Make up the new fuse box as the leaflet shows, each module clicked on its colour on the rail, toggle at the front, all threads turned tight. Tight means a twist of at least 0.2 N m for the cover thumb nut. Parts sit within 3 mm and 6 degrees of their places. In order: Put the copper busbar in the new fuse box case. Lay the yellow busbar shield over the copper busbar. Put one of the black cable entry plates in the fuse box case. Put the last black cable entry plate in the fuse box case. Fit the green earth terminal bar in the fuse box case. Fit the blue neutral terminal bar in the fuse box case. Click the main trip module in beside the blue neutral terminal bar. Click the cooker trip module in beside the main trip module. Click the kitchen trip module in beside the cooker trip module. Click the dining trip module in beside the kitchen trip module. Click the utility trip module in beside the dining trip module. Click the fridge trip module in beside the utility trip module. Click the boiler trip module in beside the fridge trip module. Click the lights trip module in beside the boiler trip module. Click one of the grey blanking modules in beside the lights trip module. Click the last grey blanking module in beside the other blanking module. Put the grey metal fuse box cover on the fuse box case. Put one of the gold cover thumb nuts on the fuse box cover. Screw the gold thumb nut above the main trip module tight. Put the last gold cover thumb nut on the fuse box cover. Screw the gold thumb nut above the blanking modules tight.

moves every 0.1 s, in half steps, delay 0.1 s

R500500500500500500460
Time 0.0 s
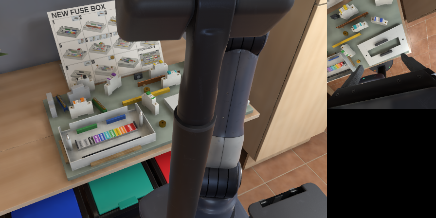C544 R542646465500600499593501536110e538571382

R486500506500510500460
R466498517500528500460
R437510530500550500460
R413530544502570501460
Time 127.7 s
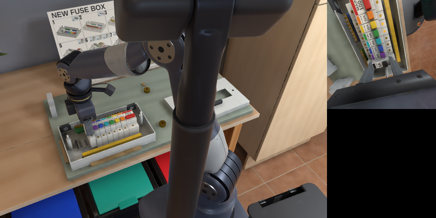C544 R446680413500600499545499411044e508575378

R502506501
R502506501
R502510501
R502512501
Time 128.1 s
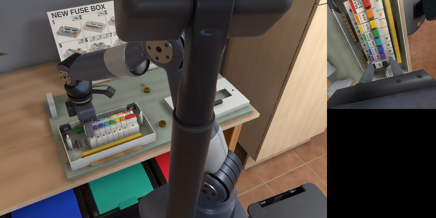C544 R446682413500600499545499411044e507575378

R504512499
R502514501
R502520501
R502526501
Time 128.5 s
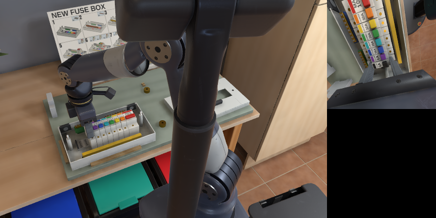C544 R446683413500600499545499410044e506576379

R502526501
hold
hold
R502510501
R502502501
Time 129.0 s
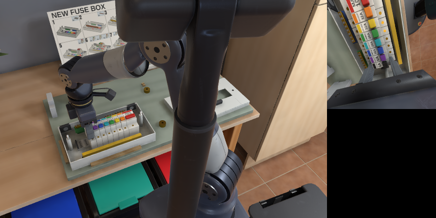C544 R446684413500600499545499410044e506576379

R502500501
R502500501500500500510
R502500501500500500509
hold
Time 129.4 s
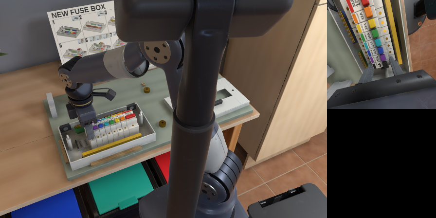C544 R446684413500600499544499410050e506576379

hold
R502496501
R502482501
R502462499
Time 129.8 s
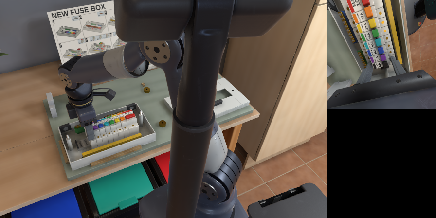C544 R446684413500600499545499410053e506576379

R502434499
R500416506500494500500
R488428540500464500500
R474454576500430500506
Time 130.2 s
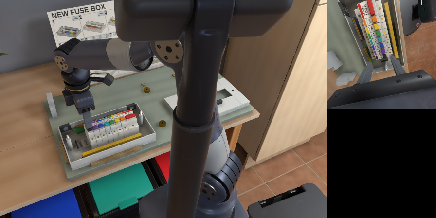C544 R445669414500600499549499413053e511574376

R464482598500412500500
R463498602500408500500
R464508604500406500500
R464512604502406501500
